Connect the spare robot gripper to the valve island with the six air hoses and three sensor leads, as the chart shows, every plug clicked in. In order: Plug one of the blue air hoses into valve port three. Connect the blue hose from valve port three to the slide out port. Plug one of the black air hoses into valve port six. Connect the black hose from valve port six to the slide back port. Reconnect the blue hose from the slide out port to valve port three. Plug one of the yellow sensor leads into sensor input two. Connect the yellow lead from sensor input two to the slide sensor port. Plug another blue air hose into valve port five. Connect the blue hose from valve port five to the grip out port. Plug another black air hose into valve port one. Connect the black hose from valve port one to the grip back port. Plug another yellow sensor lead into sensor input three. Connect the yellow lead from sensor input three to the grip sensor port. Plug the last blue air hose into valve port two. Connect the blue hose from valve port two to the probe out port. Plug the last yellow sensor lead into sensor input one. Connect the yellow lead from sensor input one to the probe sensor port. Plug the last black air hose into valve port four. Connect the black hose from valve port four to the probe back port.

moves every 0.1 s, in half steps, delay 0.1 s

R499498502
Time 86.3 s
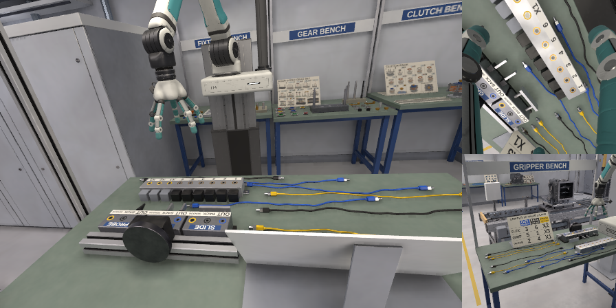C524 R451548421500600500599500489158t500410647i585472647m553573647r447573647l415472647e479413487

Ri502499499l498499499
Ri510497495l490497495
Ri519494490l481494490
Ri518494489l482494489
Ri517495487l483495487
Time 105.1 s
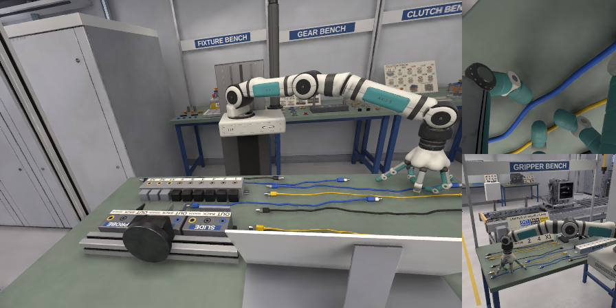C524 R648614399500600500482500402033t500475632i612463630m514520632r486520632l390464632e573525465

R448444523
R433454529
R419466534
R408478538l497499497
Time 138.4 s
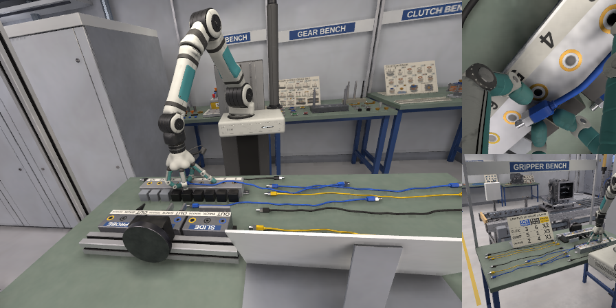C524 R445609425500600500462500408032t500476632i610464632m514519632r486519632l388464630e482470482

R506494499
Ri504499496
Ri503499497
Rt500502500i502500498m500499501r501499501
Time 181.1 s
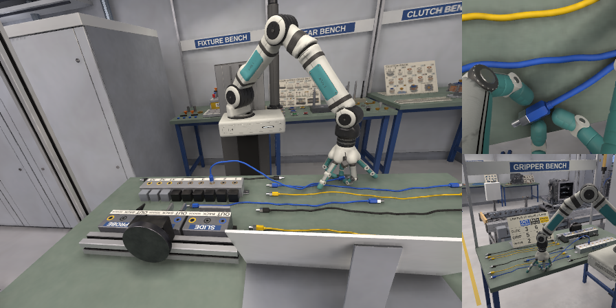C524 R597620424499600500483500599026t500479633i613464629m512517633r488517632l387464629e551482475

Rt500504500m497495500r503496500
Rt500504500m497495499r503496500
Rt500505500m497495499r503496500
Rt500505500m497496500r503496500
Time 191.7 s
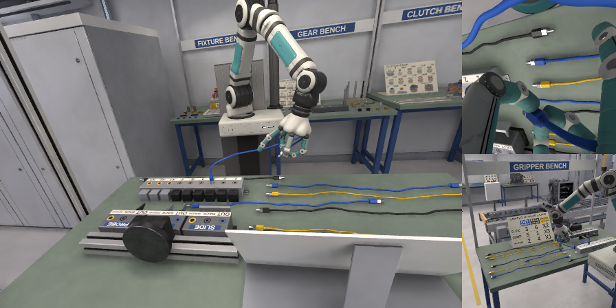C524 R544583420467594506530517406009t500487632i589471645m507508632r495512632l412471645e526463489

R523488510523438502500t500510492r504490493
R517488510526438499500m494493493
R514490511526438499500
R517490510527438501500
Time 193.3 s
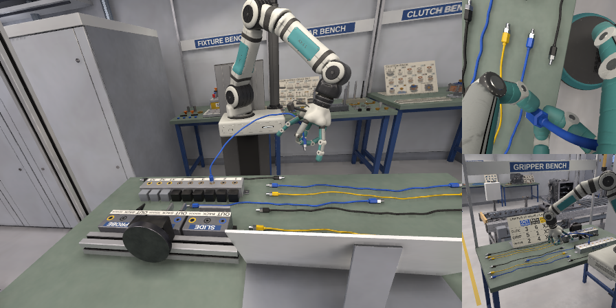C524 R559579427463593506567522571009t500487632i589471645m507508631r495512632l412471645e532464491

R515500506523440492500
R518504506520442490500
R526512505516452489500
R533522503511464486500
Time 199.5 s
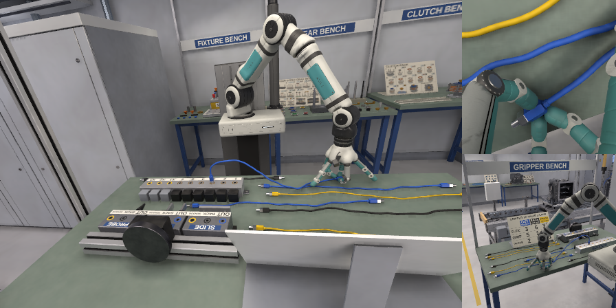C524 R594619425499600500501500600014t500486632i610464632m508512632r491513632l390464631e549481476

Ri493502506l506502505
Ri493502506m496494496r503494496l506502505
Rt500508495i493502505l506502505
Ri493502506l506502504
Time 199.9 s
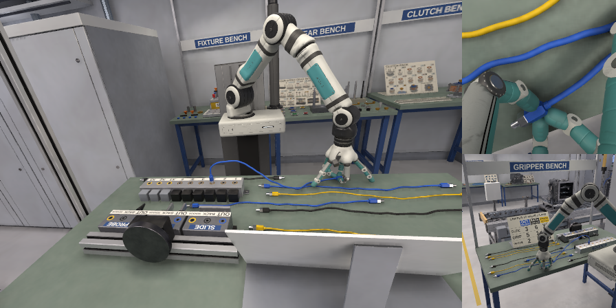C524 R594619425499600500501500600013t500486632i607465635m507512632r492513632l396466636e549480476

Rr503493496l506502504
Ri494502505l506502504
R498498503t500510492m495491493r505491493l507502504
R498492503t500511492
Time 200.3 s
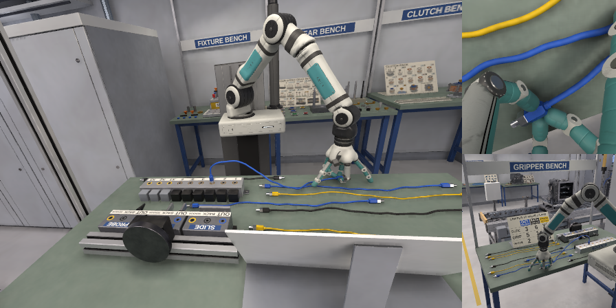C524 R594619425499600500501500600012t500487632i604466637m507512632r492513632l401468639e549480476

R493478502r505491493l507502504
R485464504502502504500l507502504
R469448504502506511500
R455438506502508517500t500511492l505502503
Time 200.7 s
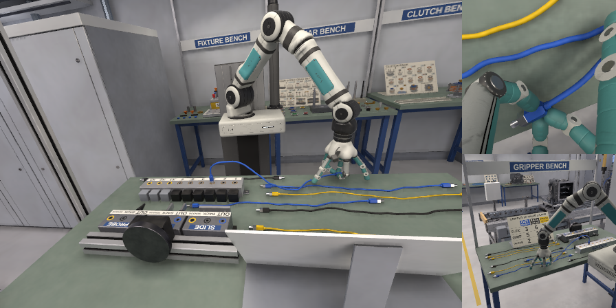C524 R591612425496600501503500600012t500487632i599468640m507512632r493513632l407470643e546477479

R442432507503510522500
R434430508502512527500
R431430508503512530500
R428430509503512530500
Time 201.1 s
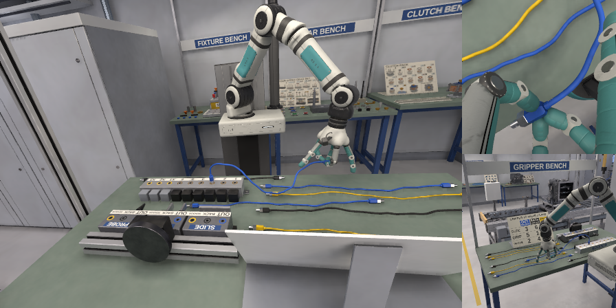C524 R577597426478598503511499599012t500487632i599468641m507512632r493513632l411471645e541471484

R430428507503512530500
R430428507501510528500
R434434508498514529500
R440444507495522526500
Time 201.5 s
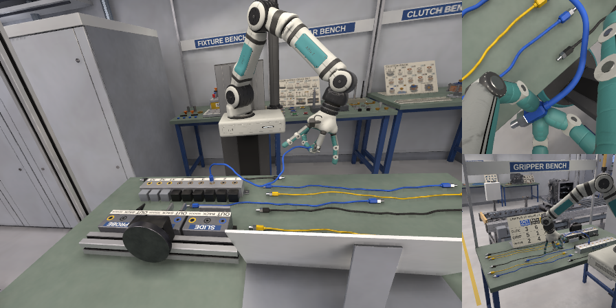C524 R562583428460591507521502598012t500487632i599468641m507512632r493513632l411471645e535466489

R453458502487532520500
R466476499478544516500
R478488496472554514500
R484498495468560509500
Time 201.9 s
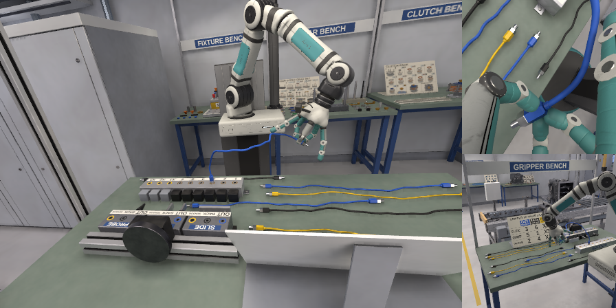C524 R554577428451587508549519585012t500487632i599468641m507512632r493513632l411471645e534465490

R488502493465562506500
R489502494465562506500
R489502494464562508500
R489502494462564507500
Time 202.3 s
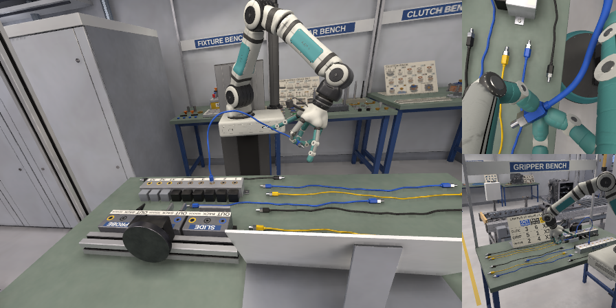C524 R552577426450586509578540547012t500487632i599468641m507512632r493513632l411471645e533466488

R489502494464564505500
R488500493464562505500
R488502493464562505500
R489502494465562503500
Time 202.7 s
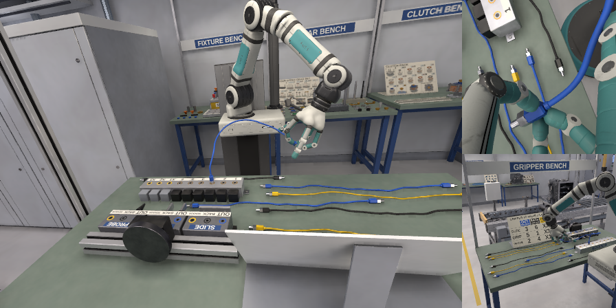C524 R550578424451587508587550494012t500487632i599468640m507512632r493513632l411471645e533466488

R489504494465562496500
R486504495466560489500
R484506495469560481500
R485506494471560473500
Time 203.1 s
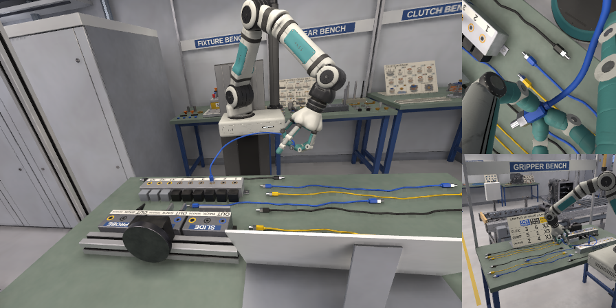C524 R548580422460592507575537445012t500487632i599468640m507512632r493513632l411471645e529464489

R485508494474560468500
R483508492477560468500
R483510492483562467500
R485510494487562465500
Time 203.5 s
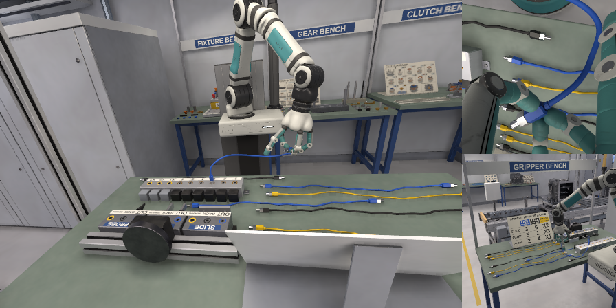C524 R546583420486599503547510412012t500487632i599468641m507512632r493513632l411471645e521461494

R485510494489562464500
R482510494492562464500
R477512498498558466500
R467516500501550468500
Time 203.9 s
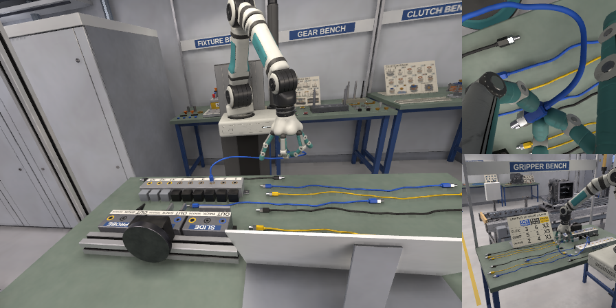C524 R543585418512599498503498400012t500487632i599468641m507512632r493513632l411471645e515459496

R451524505502536477500
R432532514501522486500
R422538521500510493500
R416542524
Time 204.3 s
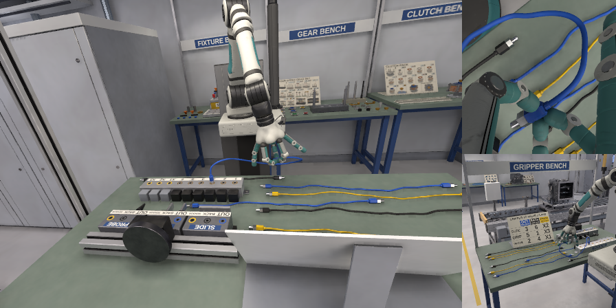C524 R530592421524597496484500401012t500487632i599468641m507512632r493513632l411471645e510459495

R423546522
R440548517
R457548510
R472544507
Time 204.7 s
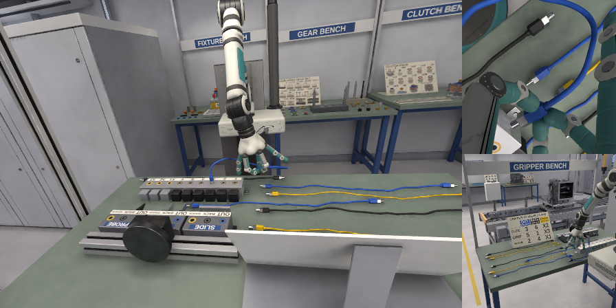C524 R517603424524597496484500401012t500487632i599468641m507512632r493513632l411471645e506462489

R482536507
R489524504
R493512502
R496504502
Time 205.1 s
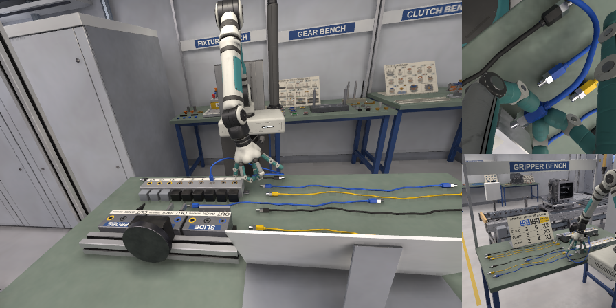C524 R514609424524597496484500401012t500487632i599468641m507512632r493513632l411471645e505464484

R498498503500502500500
hold
hold
hold
R498506503
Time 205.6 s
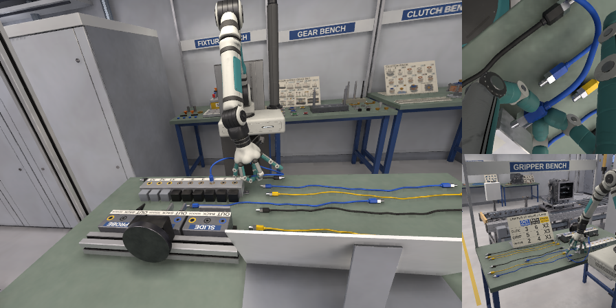C524 R514609424524597496483500401012t500487632i599468641m507512632r493513632l411471645e505464484

R496512505
R488510506
R478502506
R481496506
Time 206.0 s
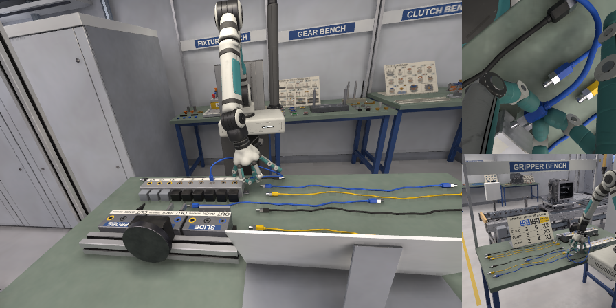C524 R512611425524597496483500401012t500487632i599468641m507512632r493513632l411471645e503465483

R490494503
R492490501
R492486501
R490484500
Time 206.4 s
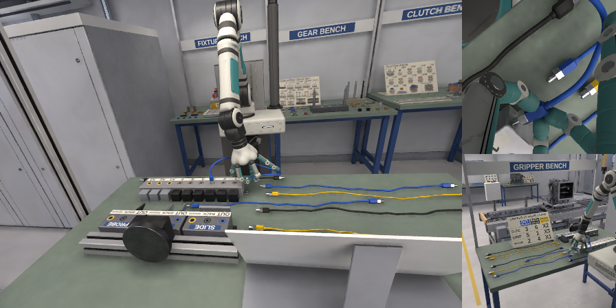C524 R511609425524597496483500401012t500487633i599468641m508512632r494513632l411471645e503464484

R489482502
R486482502
R486484502
R487486500
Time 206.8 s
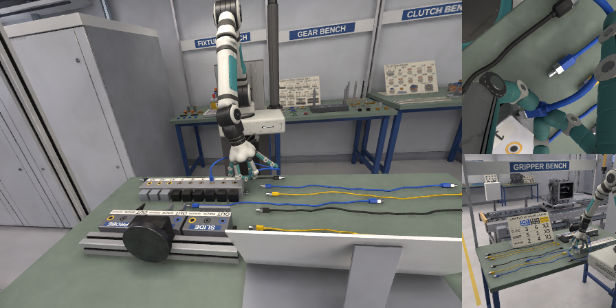C524 R509606425524597496483500401012t500486633i599468641m507511631r494513632l411471645e503463487

R487488500
R486490502
R488490503
R490494503
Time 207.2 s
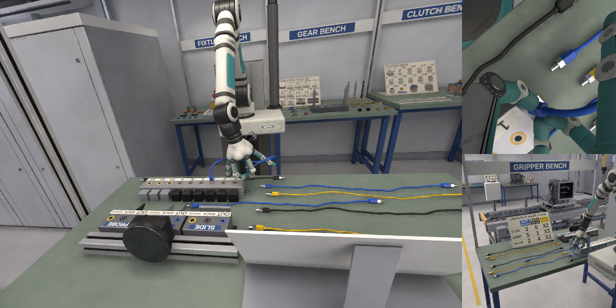C524 R507604425524597496483500401012t500486633i599468641m507512631r494513632l411471645e502462488

hold
hold
hold
hold
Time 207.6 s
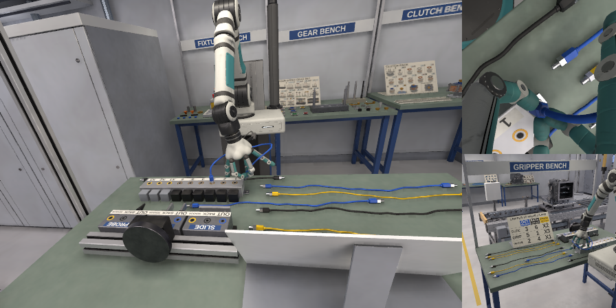C524 R507604425524597496483500401012t500486633i599468641m507512631r494513632l411471645e502462488

hold
hold
hold
hold
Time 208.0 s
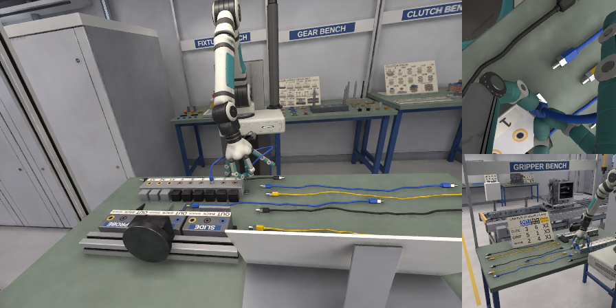C524 R507604425524597496483500401012t500486633i599468641m507512631r494513632l411471645e502462488

R502496501
R507490500
R515478496500498500500
R520464490
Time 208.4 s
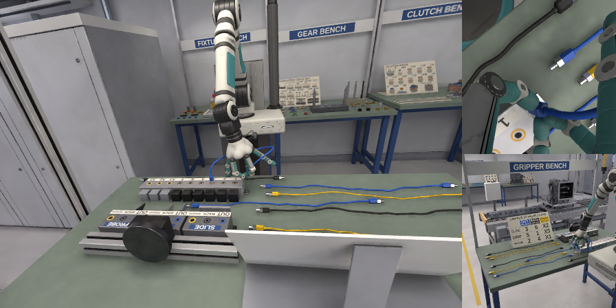C524 R508602425524597496484500401012t500486633i599468641m507512631r494513632l411471645e503461490

R517450478500498500500
R507444465499500502500
R493450452499510502500
R481460446498524503500
